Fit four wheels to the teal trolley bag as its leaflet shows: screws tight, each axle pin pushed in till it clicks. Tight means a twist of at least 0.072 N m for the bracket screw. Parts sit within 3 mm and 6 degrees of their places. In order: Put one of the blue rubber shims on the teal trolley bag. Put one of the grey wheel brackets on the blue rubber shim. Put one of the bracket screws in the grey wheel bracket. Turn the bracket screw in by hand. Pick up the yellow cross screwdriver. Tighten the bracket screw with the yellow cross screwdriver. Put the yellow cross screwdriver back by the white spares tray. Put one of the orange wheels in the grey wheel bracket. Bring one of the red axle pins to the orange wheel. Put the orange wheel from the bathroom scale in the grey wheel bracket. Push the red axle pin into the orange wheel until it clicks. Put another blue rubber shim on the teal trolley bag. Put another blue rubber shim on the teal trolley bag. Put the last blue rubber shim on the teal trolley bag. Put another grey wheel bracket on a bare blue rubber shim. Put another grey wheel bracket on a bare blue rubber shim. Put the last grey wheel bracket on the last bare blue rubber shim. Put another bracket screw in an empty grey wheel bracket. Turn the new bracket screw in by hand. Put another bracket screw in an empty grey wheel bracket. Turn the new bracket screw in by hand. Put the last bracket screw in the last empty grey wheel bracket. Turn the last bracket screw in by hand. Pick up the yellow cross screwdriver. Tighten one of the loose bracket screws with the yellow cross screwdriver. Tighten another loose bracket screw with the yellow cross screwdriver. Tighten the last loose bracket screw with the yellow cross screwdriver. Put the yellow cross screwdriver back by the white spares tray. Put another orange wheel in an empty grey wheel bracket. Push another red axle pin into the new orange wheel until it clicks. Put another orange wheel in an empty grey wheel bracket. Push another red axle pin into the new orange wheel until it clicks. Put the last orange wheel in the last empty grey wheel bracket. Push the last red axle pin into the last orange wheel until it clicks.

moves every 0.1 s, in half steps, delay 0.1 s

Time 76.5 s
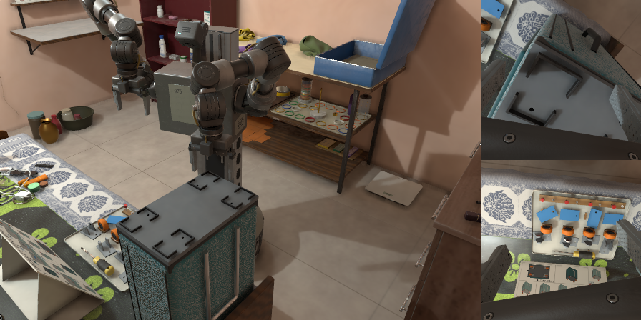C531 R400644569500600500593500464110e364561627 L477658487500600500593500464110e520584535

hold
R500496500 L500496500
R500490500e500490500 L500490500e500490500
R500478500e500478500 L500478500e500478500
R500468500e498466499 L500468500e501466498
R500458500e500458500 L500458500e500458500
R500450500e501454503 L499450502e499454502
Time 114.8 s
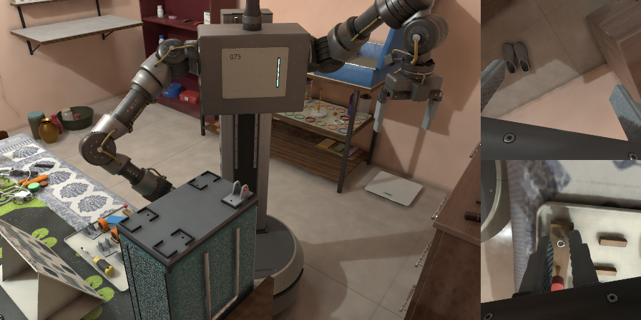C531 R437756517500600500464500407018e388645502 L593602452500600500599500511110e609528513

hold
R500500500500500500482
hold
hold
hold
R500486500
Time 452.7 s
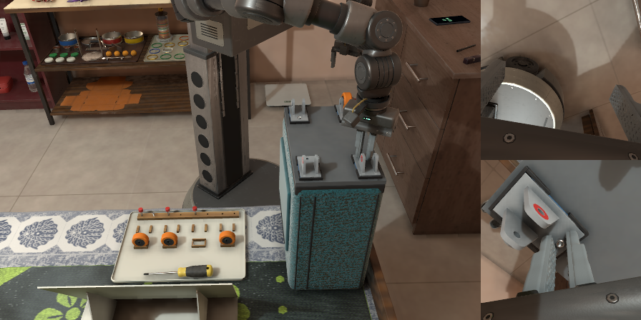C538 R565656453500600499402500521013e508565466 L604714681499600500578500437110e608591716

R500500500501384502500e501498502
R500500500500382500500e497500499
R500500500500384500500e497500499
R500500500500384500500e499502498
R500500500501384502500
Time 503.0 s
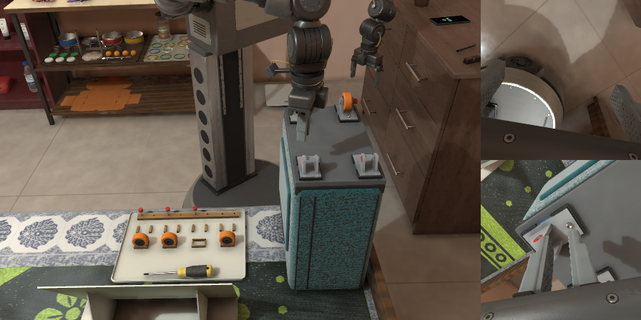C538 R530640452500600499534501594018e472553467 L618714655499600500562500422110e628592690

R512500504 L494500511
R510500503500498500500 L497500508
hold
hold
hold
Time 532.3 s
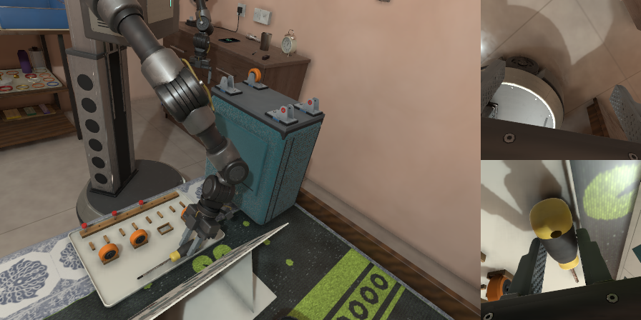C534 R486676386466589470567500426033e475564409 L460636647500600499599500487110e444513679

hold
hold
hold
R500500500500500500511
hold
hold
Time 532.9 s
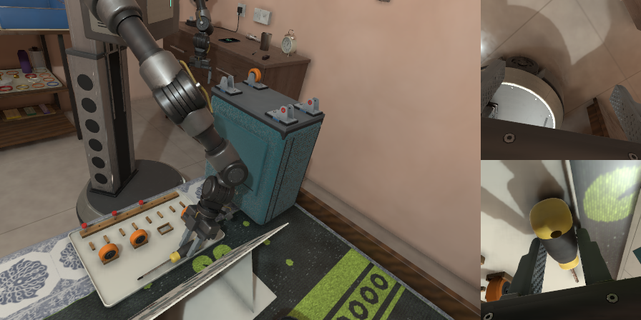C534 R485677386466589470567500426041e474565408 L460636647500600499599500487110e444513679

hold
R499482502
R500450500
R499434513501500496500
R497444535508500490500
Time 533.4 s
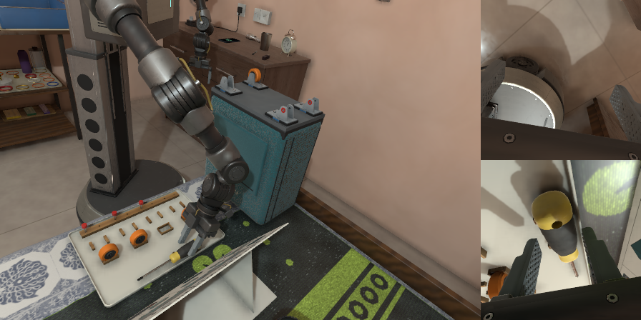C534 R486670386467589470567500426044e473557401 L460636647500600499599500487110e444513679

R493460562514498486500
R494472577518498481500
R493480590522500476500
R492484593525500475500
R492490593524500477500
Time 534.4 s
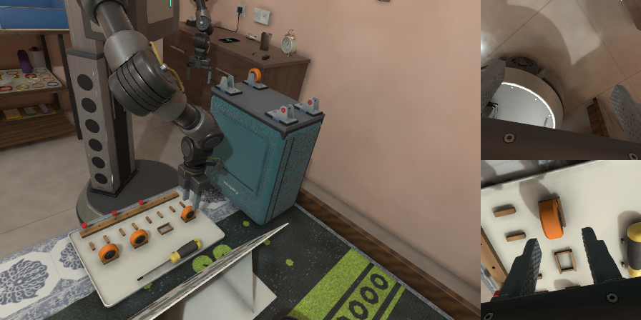C534 R483662423499600498569499427044e459551384 L460636647500600499599500487110e444513679

hold
hold
R500500500
R500500500500500500490
hold
hold
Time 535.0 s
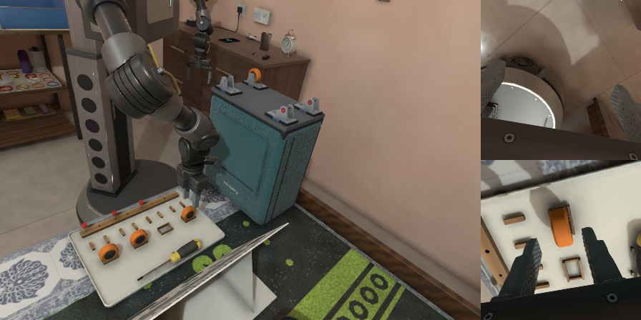C534 R483662424500600499569499427040e459551384 L460636647500600499599500487110e444513679

hold
R498504499
R495522496
R494540493
R496542494
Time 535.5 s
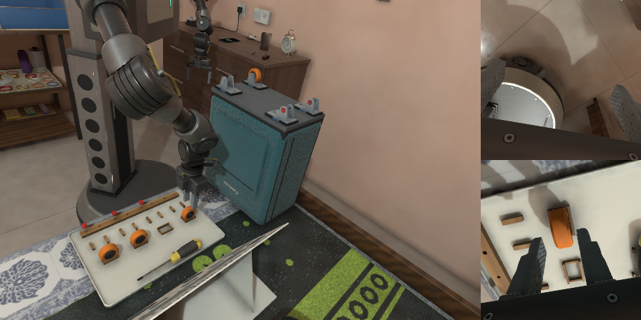C534 R482666423500600499569500427034e458554385 L460636647500600499599500487110e444513679

R499530497
R498516499
hold
hold
R500500500
hold
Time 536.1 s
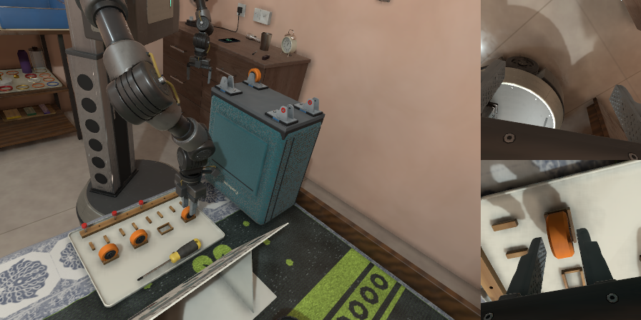C534 R482671423500600499569499427034e458556387 L460636647500600499599500487110e444513679

R500500500500500500466
hold
hold
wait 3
R500488500
R500466500
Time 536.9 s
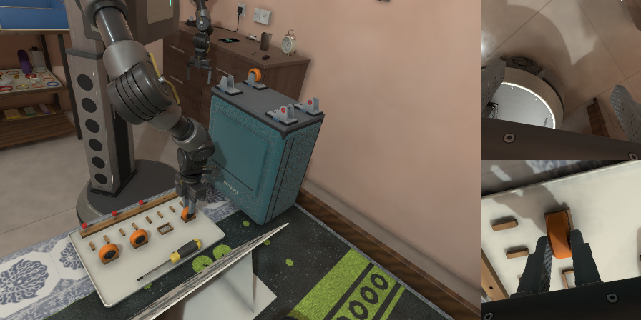C534 R482671423500600499569500427021e458556386 L460636647500600499599500487110e444513679

R502440501502494501500
R499420502502484505500
R501406503503474510500
R502396505504466512500
R505388504506464513500
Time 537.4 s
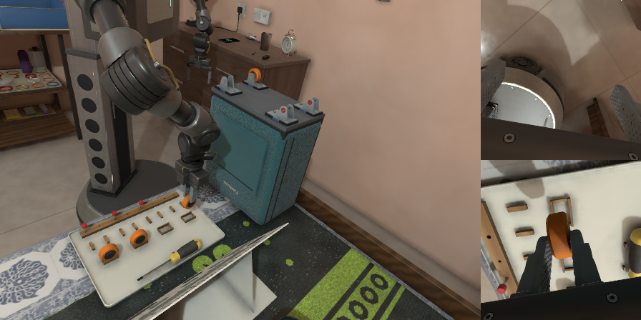C534 R482653423497600501577503437021e459543381 L460636647500600499599500487110e444513679

R504386506506464511500e518424486
R505386508507464509500
R508386512506462507500
R511386515506462507500
R511388517506464507500e523416502
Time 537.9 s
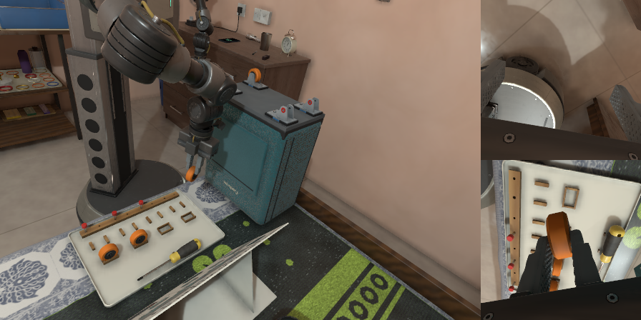C534 R484621426489599504594512468021e463525378 L460636647500600499599500487110e445513679

R512388520507464505500e529398509
R514388525506462502500e527398515
R514390529506462502500e525396523
R517392532506464500500e520400527
R518394537504464500500e517404528
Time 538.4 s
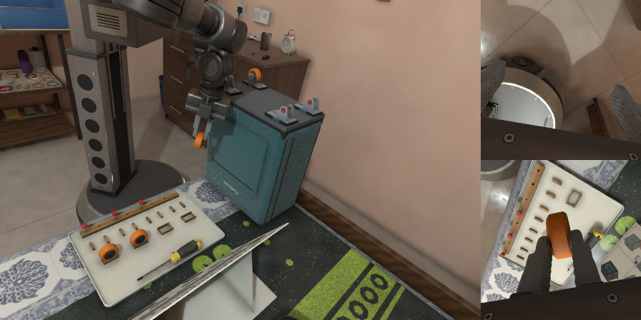C534 R487593432486599505599514500021e468500381 L460636647500600499599500487110e444513679

R519394544503464497500e518404537
R521398551503464497500e518406543
R523404558504464495500e516416547
R523412567502464494500
R524420576503464493500
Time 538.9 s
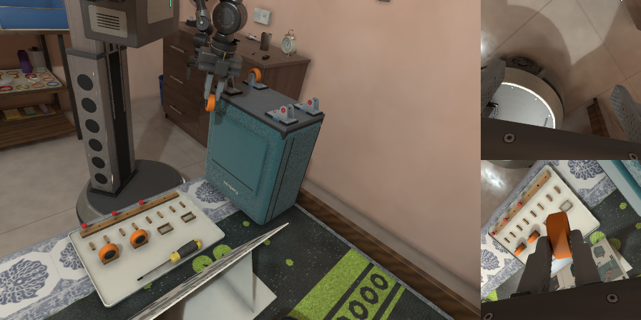C534 R492570443489599503596510528021e473478392 L460636647500600499599500487110e444513679

R526432587501462492500
R526446594501464492500
R526464600499464491500
R524482604500466489500e544470596
R521500594498468489500
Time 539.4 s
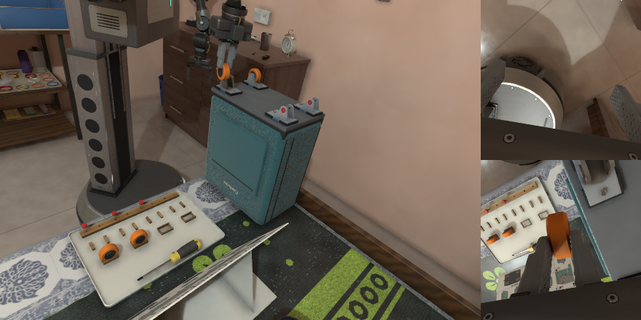C534 R499556469496600500580503559021e483467413 L460636647500600500599500487110e444513679

R515514572497476490500
R508516546498484493500
R503510520501492496500
hold
hold
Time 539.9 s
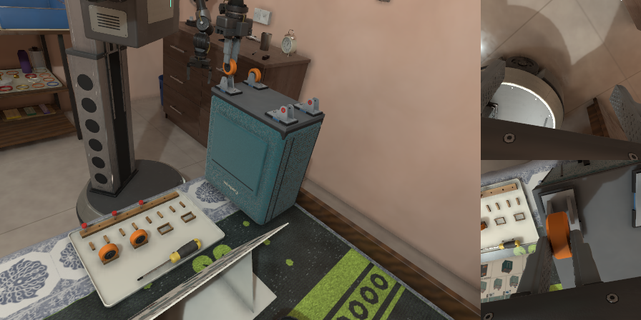C534 R501559480501600499572500569021e488467424 L460636647500600499599500487110e444513679

hold
R499508504499500502500
R497518507497502501500
R496534505497502501500
R497544501
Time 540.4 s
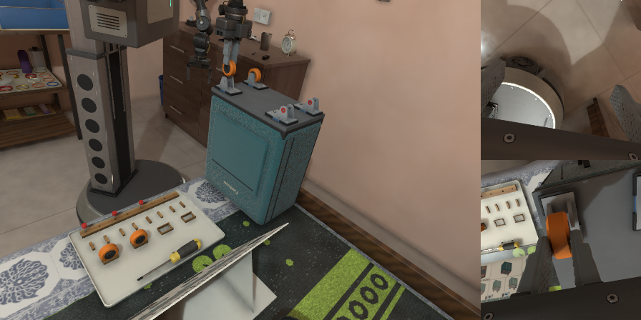C534 R501561481501600498573501569021e490469426 L460636647500600499599500487110e444513679

R498544499
R501532498
R501518498
R500508500
hold
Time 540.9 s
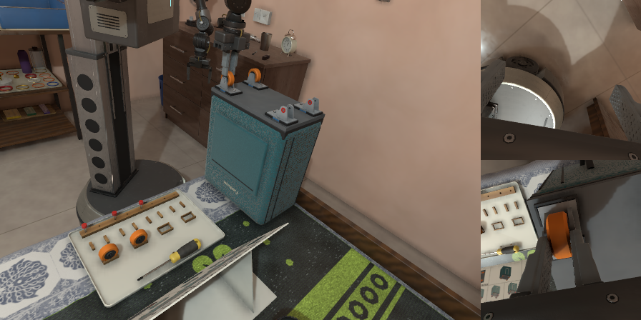C534 R501570481500600498573501568021e493475426 L460636647500600499599500487110e444513679

hold
R501500498
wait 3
R500500500500500500512
hold
hold
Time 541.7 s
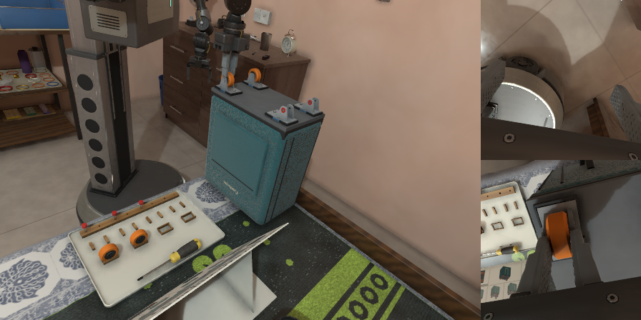C534 R501570481500600498573501568029e493475426 L460636647500600499599500487110e444513679

hold
hold
hold
R498472499
R499448497501500503497
R494446483507504509500
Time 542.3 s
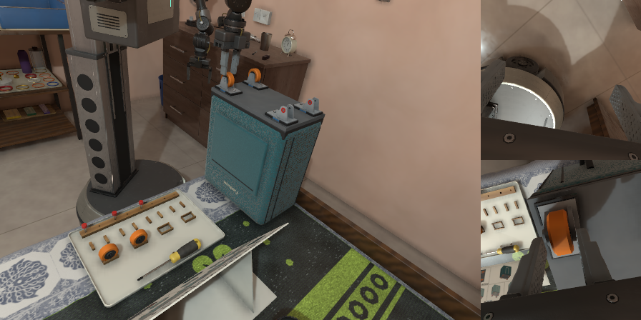C534 R501565480500600498573501568033e491472425 L460636647500600499599500487110e444513679

R486464464512510518500
R479480445517516524500e459508407
R472492433520518527500e454520403
R461506429520520527500
R456518431520522527500
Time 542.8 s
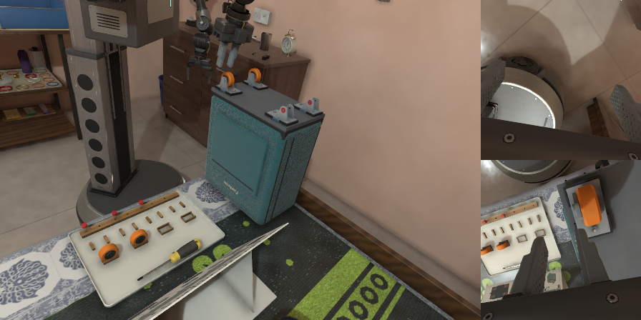C534 R494560466480597516581508558030e481474404 L460636647500600499599500487110e445513679

R451530434517524528500
R449540437518524526500
R444552440516526525500
R443558443517526524500
R443564448515528523500
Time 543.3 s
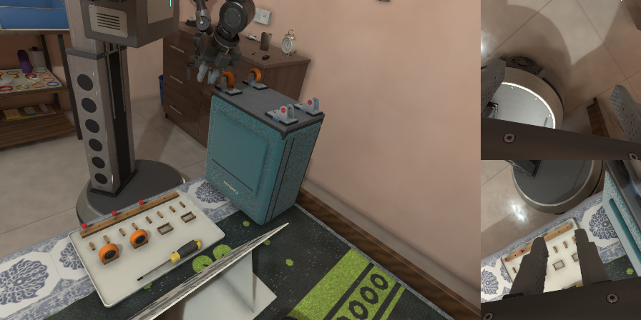C534 R482571452466588534589518542030e466491382 L460636647500600499599500487110e444513679

R442572452515530521500
R442578456514532518500e422568446
R441584458513532516500e420562452
R442586461512532513500
R445588466512532509500
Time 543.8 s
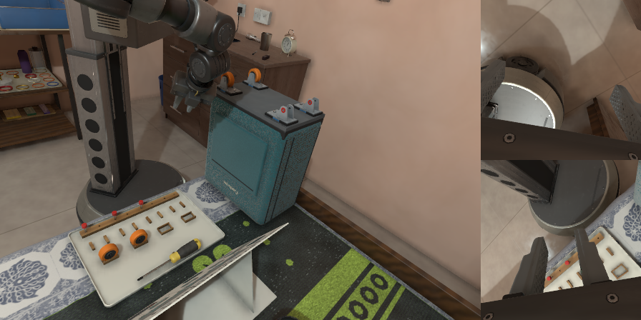C534 R466593440466576556594529518030e447508368 L460636647500600499599500487110e444513679

R448592469510532506500
R451592472512530502500
R454594474511530498500
R454596476512530496500
R457596479512528492500
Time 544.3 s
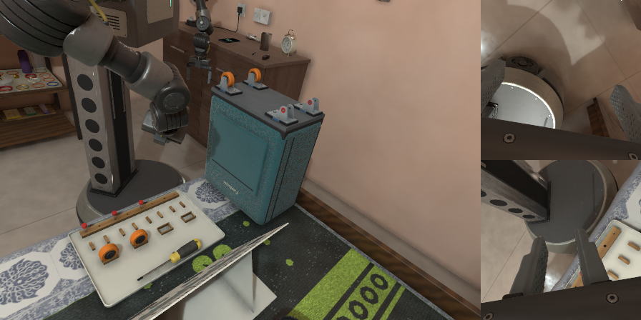C534 R455614434480569569596530498030e428521363 L460636647500600499599500487110e445513679

R459600480513528488500
R462600481515528484500
R465600484515526482500
R469602486517524479500
R472604489516522474500
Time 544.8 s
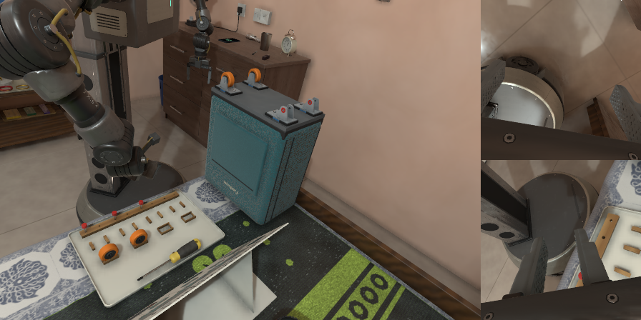C534 R444642429508559581596517478030e421535365 L460636647500600499599500487110e445513679

R478600491518518470500
R484592496518516470500
R494574500515512473500
R497554503512508481500
R502528505507504488500
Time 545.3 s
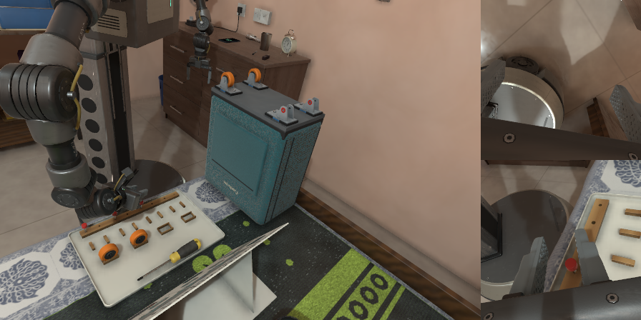C534 R441661428527544586595501470030e416560375 L460636647500600499599500487110e445513679

R502510505
R504502501
hold
R502500501
hold
hold
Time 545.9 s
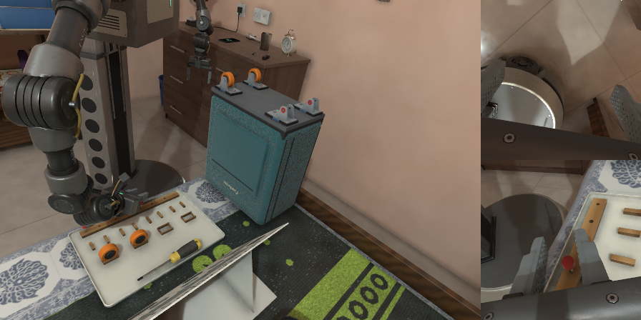C534 R441662428528544586595500469030e415563376 L460636647500600499599500487110e445513679

hold
R502500501
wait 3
R502520501
R502540501
R501542503
R500532500
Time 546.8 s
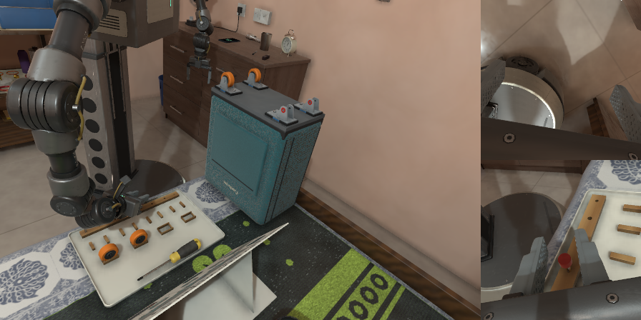C534 R442668428528543586595500469030e415569380 L460636647500600499599500487110e445513679

hold
R500506500
hold
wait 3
R498500499
hold
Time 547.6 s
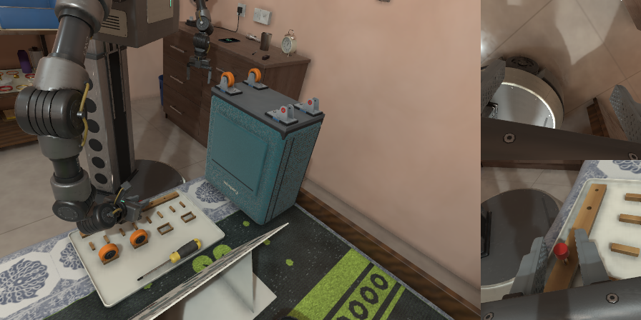C534 R442670428528544586595500469030e415571382 L460636647500600499599500487110e445513679

hold
hold
R500500500502500501470
hold
hold
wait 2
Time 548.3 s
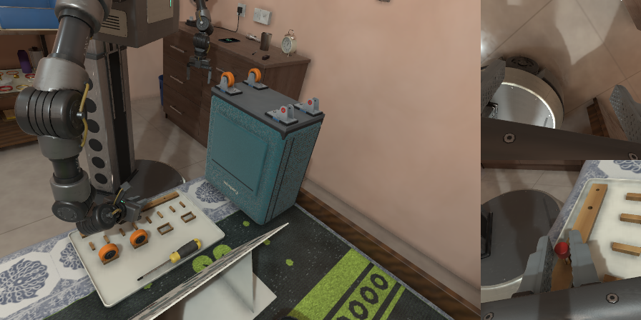C534 R442670428528543586595501469014e415571382 L460636647500600499599500487110e445513679

hold
R500488500
R500466500
R499444497500500506500
R497428497502498518500
R495414496504496529500
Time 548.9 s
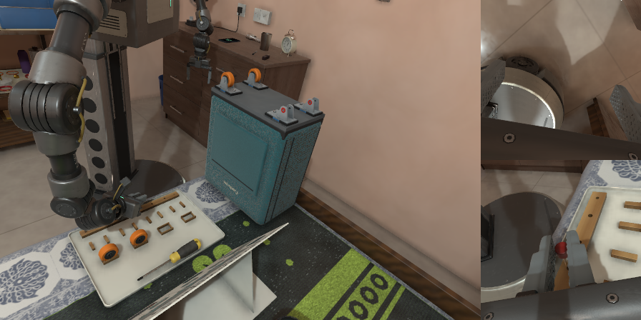C534 R442662428527544586595503469014e417560375 L460636647500600499599500487110e445513679

R497400497503494537500
R500392500501492541500
R503386503501492541500
R505384508502490539500e480410473
R511382511500490539500e473428481
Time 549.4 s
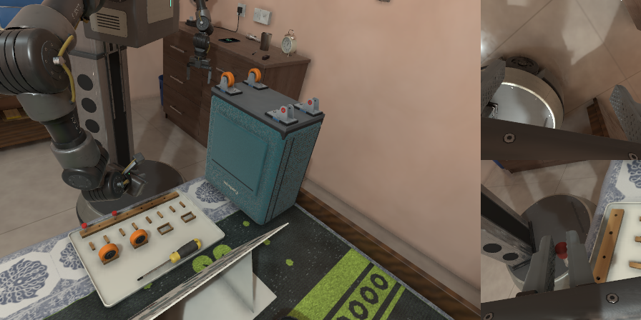C534 R442634429506549587589536474014e417534364 L460636647500600499599500487110e445513679

R516380515498488538500e482438486
R521384519494488536500
R527386525493488534500
R530390527492486531500
R535392531491486529500
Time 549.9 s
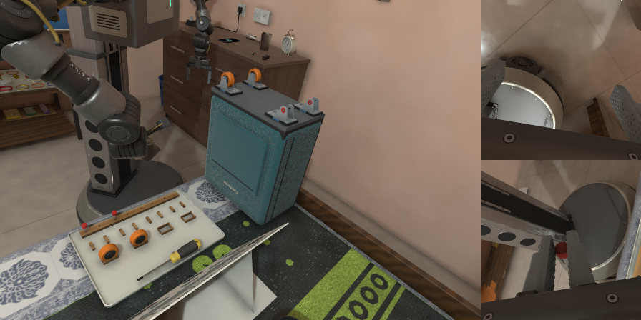C534 R447605434482552584577560479014e415521362 L460636647500600499599500487110e444513679

R539396537487488527500
R545400543485488527500
R549406545484488524500
R556410550483486521500e602470518
R558416555480488518500e612460526
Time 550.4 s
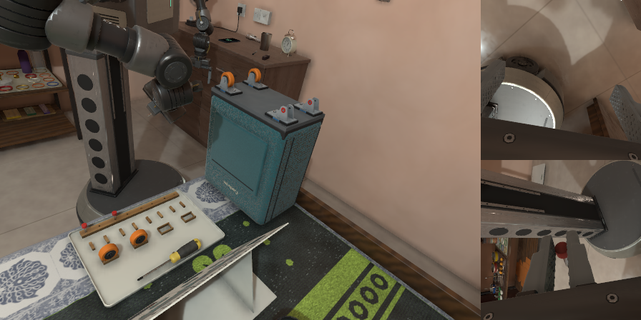C534 R458580444463557573566572478014e431516364 L460636647500600500599500487110e444513679

R561424558478488517500
R566430562477488515500
R571440566476490512500
R574446569473490509500
R576454570471490508500e627436594
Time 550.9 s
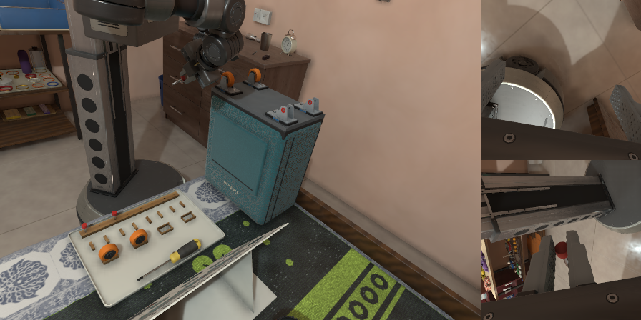C534 R475564459449565556559574468014e463505377 L460636647500600499599500487110e445513679

R579462573470490506500e621428613
R581472574466492504500
R580482576465492501500e601426649
R580494576463494501500e586422664
R584504576460494497500e570422684
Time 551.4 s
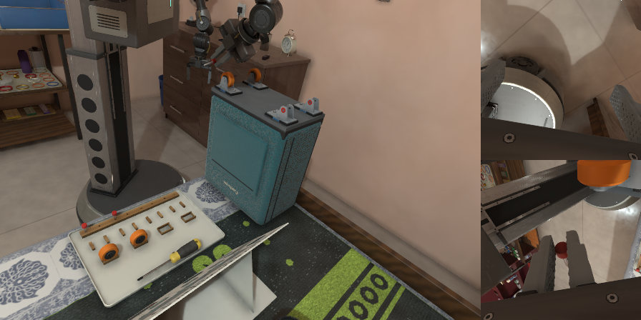C534 R495557478442576531559565452014e491486412 L460636647500600500599500487110e444513679

R583518575459496495500e553436696
R578530569458496492500e537460703
R567544558461496491500
R552560544463498490500
R534566524468498490500
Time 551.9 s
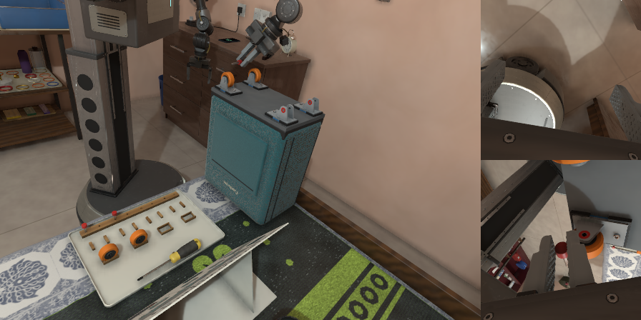C534 R513565494446584501564542435014e500479460 L460636647500600499599500487110e444513679

R512560502473500492500
R496542488482500495500
R489522485
R488506487
R491500490
